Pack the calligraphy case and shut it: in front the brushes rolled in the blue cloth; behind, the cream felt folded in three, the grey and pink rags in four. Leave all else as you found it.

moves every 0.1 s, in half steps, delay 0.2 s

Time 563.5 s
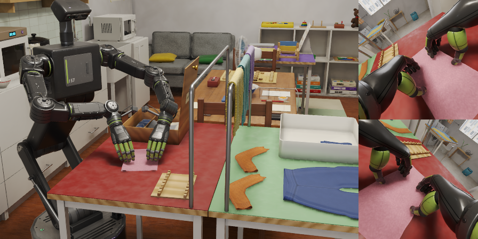C517 R448679696520598501535493406054t514512624i521581626m504582625r488582621l472584609e363623681 L471680698480598497519507598054t515488624i521419625m504418625r487418622l473416609e469614792

hold
L498496502
R500496502
L498496502
hold
R500498502
hold
R500500502
R500502502 L497502504
R500504502 L497504504
R500504502 L498506502
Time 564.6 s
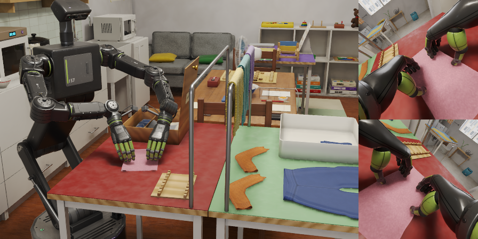C517 R448679696520598501535493406054t514512624i521581626m504582625r488582621l472584609e363623682 L471680698480598497519507598054t515488624i521419625m504418625r487418622l473416609e469614792

R500506500 L498504502
R500506500 L496504501
R500504502 L496504501
Lt501500500
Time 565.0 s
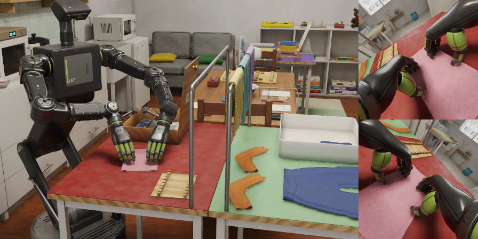C517 R449680696520598501535493406054t515512624i521581626m504582625r488582621l472584609e363624682 L471681698480598497519507598054t515488624i521419625m504418625r487418622l473416609e469615791

Rt501499500
hold
hold
L497504504502500500500
L497504504504500501500
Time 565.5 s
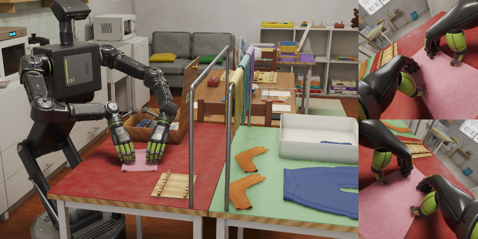C517 R449680696520598501535494406054t514512624i521581626m504582625r488582621l472584609e363624682 L471682697481598497519506598055t514488624i521419625m504418625r487418622l473416609e468615791

L496504501504500501500
R500504502
Rt501505500i500495500m500495500r500495500l500496500 Lt501495500i500505500m500504500r500505500l500504500
L497504504
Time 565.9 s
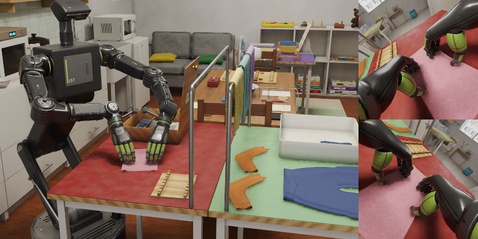C517 R449680696520598501535494406055t514512624i521581626m504582625r488582621l472584609e363624682 L470682697480598500519504598055t514488624i521419625m504418625r487418622l473416609e468614790

Ri500495500m500495500r500495500l500496500 Li500505500m500505500r500505500l500504500
Rt500505500i500494500m500495500r500495500l500496500 Lt500496500i500504500m500504500r500505500l500504500
Ri500494500m500495500r500495500l500496500 L498506502t500496500i500504500m500504500r500505500l500504500
R498506500i500494500m500495500r500495500l500496500 Lt500496500i500504500m500504500r500505500l500504500
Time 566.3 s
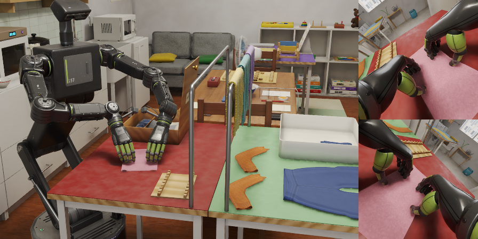C517 R449680696520598501535494406044t515515624i521574626m504574625r488575621l473578609e364624682 L470682698480598500519504598045t515485624i521425625m504424625r488425622l473422609e468614790

Rt500505500i500494500m500495500r500495500l500496500 Lt500495500i500504500m500504500r500505500l500504500
Ri500494500m500495500r500495500l500496500 Li500504500m500504500r500505500l500504500
Rt500505500i500494500m500495500r500495500l500496500 Lt500495500i500504500m500504500r500505500l500504500
Rt500501500i500494500m500495500r500495500l500495500 Lt499500500i500504500m500504500r500505500l500504500
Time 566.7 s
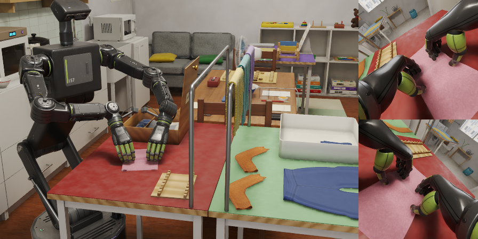C517 R449681696520598501535494406037t515516624i521567626m504569625r488570621l473574609e364624682 L470682698480598500519504598039t515483624i521430625m504429625r488430622l473426609e468615790

R498504498i500494500m500495500r500495500 Li500504500m500504500r500505500l500504500
Ri500494500m500495500r500495500l500495500 Li500504500m500504500r500505500l500505500
R498504500i500493500m500495500r500495500l500495500 Li500504500m500504500r500505500l500505500
Rt500501500i500493500m500495500r500495500l500495500 Li500504500m500504500r500505500l500505500
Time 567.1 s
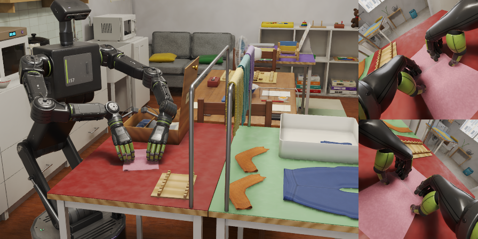C517 R449680696520598501535494406030t515516624i521559626m504562625r488563621l473568609e364624682 L470682697480598500519504598033t515483624i521435625m504434625r488437622l473432609e468615789

R498506502i500493499m500495500r500495500l500494500 Li500504500m500504500r500505500l500505500
Ri500493499m500495500r500495500l500494500 Li500504500m500504500r500505500l500505500
Ri500494499m500495500r500495500l500494500 Li500504500m500504500r500505500l500505500
Ri500495499m500495500r500495500l500494500 Li500505500m500504500r500505500l500506500
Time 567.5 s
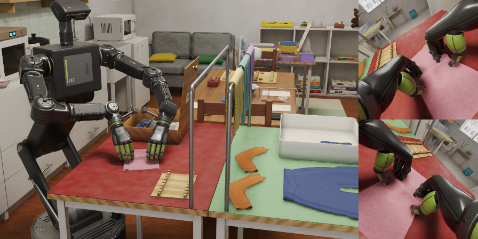C517 R449680696520598501535493406024t515515624i521551626m504558625r488557622l473561610e364624682 L470682697480598500519504598029t515483624i521440625m504438625r488442622l473438609e468615790

Rm500494500r500495500l500494500 Li500505500m500504500r500505500l500506500
Rm500497500r500495500l500494500 Li500505500m500505500r500505500l500506500
Rt500511499i500498499m500499499r500494500l500493500 Li500505500m500505500r500505500l500506500
Rt501516499i499496499m500498499 Li500505500m500505500r500505500l500506500
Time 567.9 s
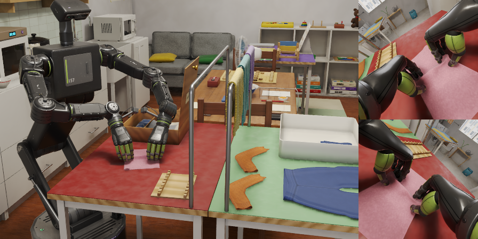C517 R449680696521598500535493406019t515516624i521546624m504552625r488551622l473554610e364624682 L470682697480598500519504598025t515484624i521445625m504443625r488448622l473445610e468615790

Rt501517498i499496499 Li500506499m500505500
Rt501512498m500497499 Lm500505500
Rt500509498m500496500 Lm500505500
R495508503 L503508507t501492500i499501500m499500500
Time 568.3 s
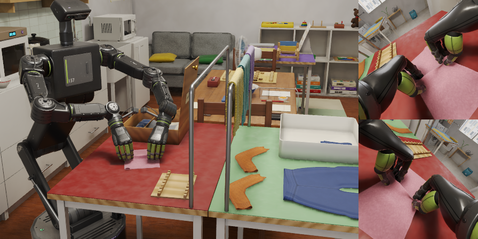C517 R449681696521598500535493407003t515529624i520543623m504550624r488547622l473549610e364624682 L470682697480598499519504598018t514484624i522451625m504449625r488453622l473451610e468615790

L503508507502500500500t501487499i499503499m500500499
Rt500509498m500498499 Lt501483498i499506498m500502499
Lt501486498i500506498m501504499
Rm500498499 Lt501489498m500504499
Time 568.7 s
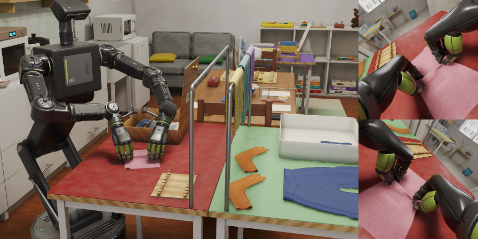C517 R449681696521598500535493406002t515529624i520544623m504548624r488547622l473549610e364624682 L470682697480598500520504598006t515474624i521454624m504450625r488454621l473451610e467615789

Lm500504499
Lt501491498
Lm500504499
Lt501490498
hold
Rt501509498m501499500
Rt501514497i500495498m501497500 Lt501485496i498506497m501505498
R496506501t501514496 Lt501484495
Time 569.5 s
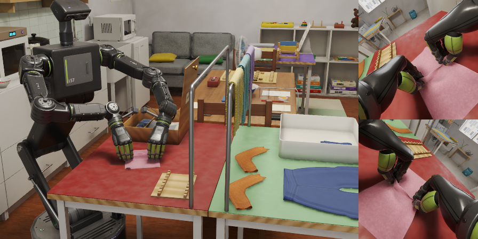C517 R449681696521598500535493407000t515530624i520544623m504546624r488547622l473549610e364624682 L470682697480598500520504598002t515471624i521456624m504453625r488454621l473451610e467615789

R494504501t501514496m500497499 L503504507500500500500
R494502501502502500500t500514496 L505502507500500502500
R494496501 L505498507500498502500t502485496
R496492501502500500500t500514496 L505492505498498502500
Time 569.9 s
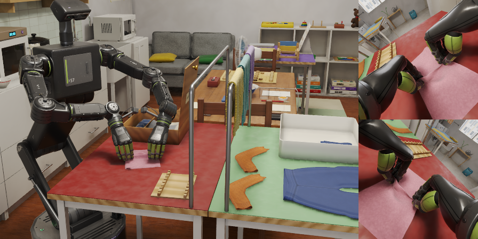C517 R449681696521598501535493406000t516531624i522544624m504545624r488547622l473549610e363624682 L470682697480598500520505598001t514469623i520454624m504454625r488453622l473451610e467615790

R496486501m500497499 L503484505
R496480501 L501478504
R498472502t501514496 L502472502
R498468502 L502468502
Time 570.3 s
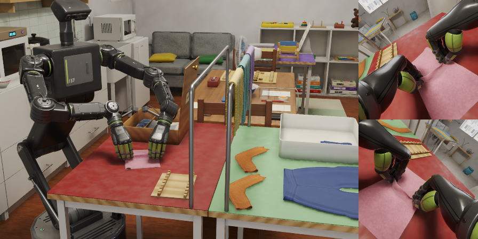C517 R449679696521598502534494406000t516532624i522545624m504544624r488547622l473549610e363623681 L470680698478598498519506598000t515468624i520453624m504454625r488453622l473451610e469614791

R498468502498500500500 L502466502498500500500
R498470502 L501468504
R498476502 L502472502
R498482502 L502478502
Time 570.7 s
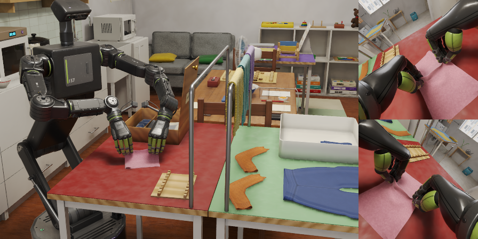C517 R449672696521598501534494406000t516533624i522546624m504544624r488547622l473549610e363620680 L470674698478598498519506598000t515468624i520453624m504454625r488453622l473451610e471611793

R498490500 L502486502
R498494500
hold
hold
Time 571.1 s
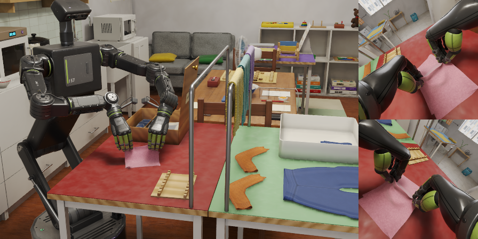C517 R449669696521598501534494406000t516533624i522546624m504544624r488547622l473549610e363619680 L470671698478598498519506598000t515468624i520453624m504454625r488453622l473451610e471609793

R498490502 L502488502
R498478502 L500476502
R498466502 L500464502
R495460503 L500456502e506472503
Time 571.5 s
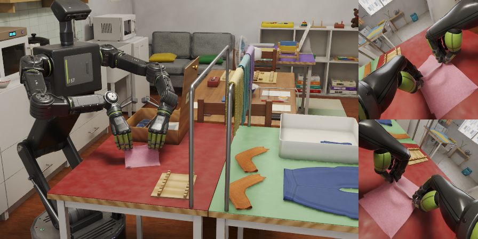C517 R449667695521598501534494406000t516533624i522546624m504544624r488547622l473549610e363618680 L470669698478598498519506598000t515468624i520453624m504454625r488453622l473451610e472608794

R495456503 L500452502
R496452501 L498448502
R498448502500500498500 L500446502
R498448502 L500446502
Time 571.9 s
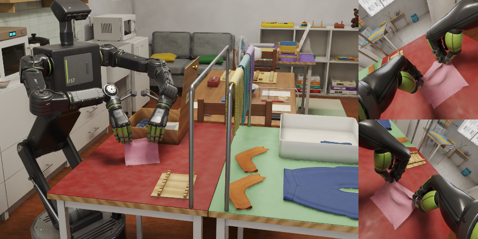C517 R448657696521598501534494406000t516533624i522546624m504544624r488547622l473549610e364614678 L470658697478598498519507598000t515468624i520453624m504454625r488453622l473451610e473603795

R495450503 L497446504498500500500
R496450501 L497448504
R498456502498498500500e502486498 L498452502e502470500
R498462502e502488498 L498458502
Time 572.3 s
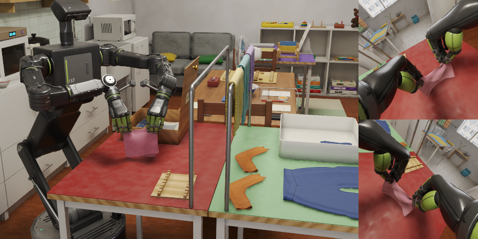C517 R448646696522598501534493406000t516533624i522546624m504544624r488547622l473549610e364608677 L469648698478598497519507598000t515468624i520453624m504454625r488453622l473451610e475597796

R497474504500500500500 L498470502
R498480502 L498480502
L500488502
R498496502
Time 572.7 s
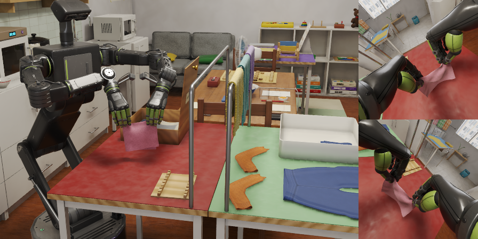C517 R447642696522597501534493406000t516533624i522546624m504544624r488547622l473549610e364606677 L469643697478598497519507598000t515468624i520453624m504454625r488453622l473451610e475593796

hold
hold
hold
hold
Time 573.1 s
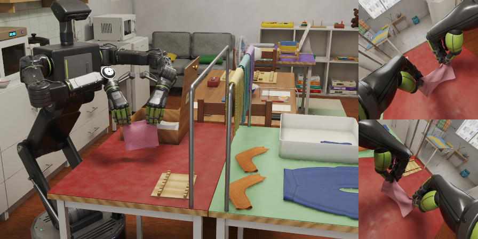C517 R447641696522597501534493406000t516533624i522546624m504544624r488547622l473549610e364606677 L469642697478598497519507598000t515468624i520453624m504454625r488453622l473451610e475593796

hold
hold
hold
hold
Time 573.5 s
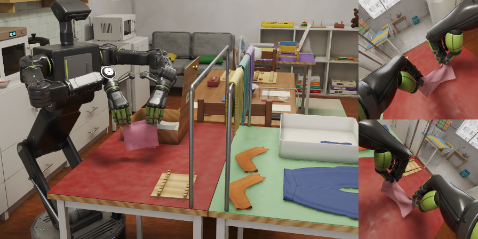C517 R447641696522597501534493406000t516533624i522546624m504544624r488547622l473549610e364606677 L469642697478598497519507598000t515468624i520453624m504454625r488453622l473451610e475593796

hold
hold
hold
hold
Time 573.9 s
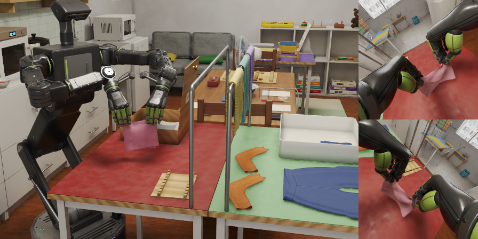C517 R447641696522597501534493406000t516533624i522546624m504544624r488547622l473549610e364606677 L469642697478598497519507598000t515468624i520453624m504454625r488453622l473451610e475593796

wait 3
R500498502500498500500 L499496504500498498500
R501494504500494500500 L503494509500494498500
R505490507498488500500 L506490515498488500500
R509486509498480500500 L508486526498480500500
R513484510498474500500 L509484532498474500500
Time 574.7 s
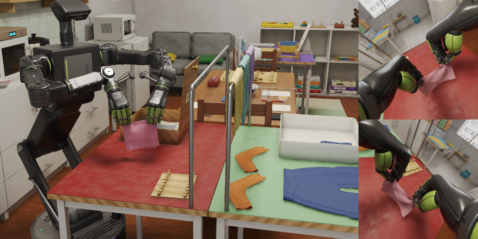C517 R448641696522597501537493407000t516533624i522546624m504544624r488547622l473549610e364605677 L470642698479598496516507598000t515468624i520453624m504454625r488453622l473451610e476591799

R515482510496470499500 L510482536496472497500
R516480513496468499500 L510482536496468497500
R518480513496468499500 L510480536496468499500
R520480511498468498500 L510480538496468499500e503448543
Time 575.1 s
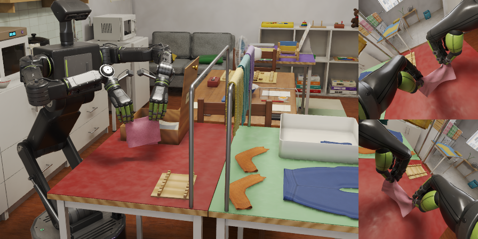C517 R452637699522598504557491418000t516533624i522546624m504544624r488547622l473549610e362603676 L472639706482598489493510599000t515468624i520453624m504454625r488453622l473451610e480584810

R520480513498468498500 L510480538498468498500
R520480513496468497500 L508480536498468498500
R518482511496468497500 L506482535496470499500
R518482511498470498500 L505482533496472499500
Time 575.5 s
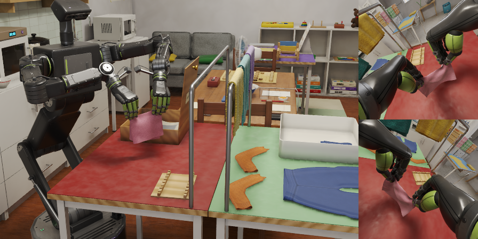C517 R456634701521597507573489432000t516533624i522546624m504544624r488547622l473549610e362601675 L474635712485598484473512596000t515468624i520453624m504454625r488453622l473451610e480573819

R518482511498474498500 L503484529498474498500
R517484509498478498500 L504486525498476498500e495482515
R513488506498482498500 L503488521500480500500
R511490506498484498500 L499490516500484500500
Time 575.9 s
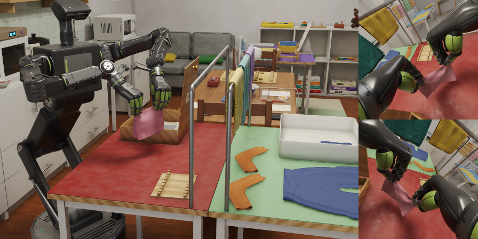C517 R460631704521597509585487449000t516533624i522546624m504544624r488547622l473549610e362600675 L475632719490597479455514588000t515468624i520453624m504454625r488453622l473451610e479568824

R507492505500488498500 L498492512498488498500
R504494503500492498500 L497494508
R500496502500496500500 L497496504500498500500
hold
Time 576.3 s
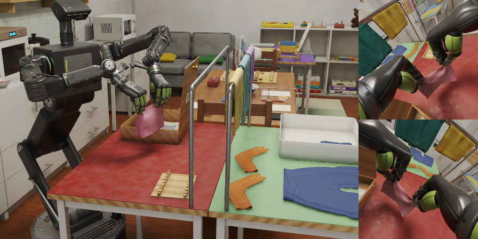C517 R463630705521597511590486458000t516533624i522546624m504544624r488547622l473549610e362600675 L476631722493597478445515582000t515468624i520453624m504455625r488453622l473451610e479567826

hold
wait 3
R496498499
hold
hold
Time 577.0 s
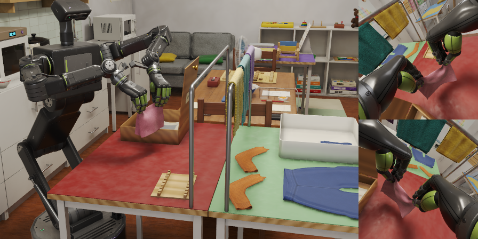C517 R463630705520597511590486459000t516533624i522546624m504544624r488547622l473549610e362600675 L476631722493597478445515582000t515468624i520453624m504455625r488453622l473451610e479567826

L498500502
hold
L498498502
B498500505
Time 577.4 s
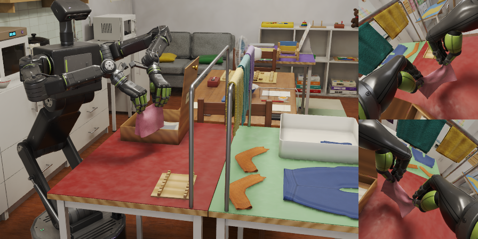C517 R462630705520597511590486459000t516533624i522546624m504544624r488547622l473549610e362600675 L476631722493597478445515582000t515468624i520453624m504455625r488453622l473451610e479567826

B495502517
B490503532
B485504546
B481505558
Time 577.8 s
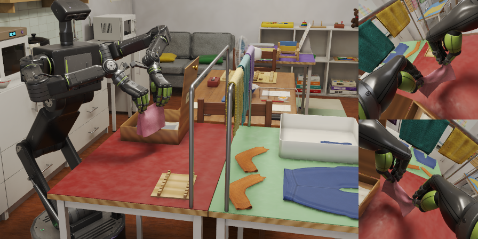C517 R466630711520597513592486463000t516533624i522546624m504544624r488547622l473549610e367600677 L478631729494597478441514579000t515468624i520453624m504455625r488453622l473451610e476567834

B479506566
B478506570
B477506571
B478505568
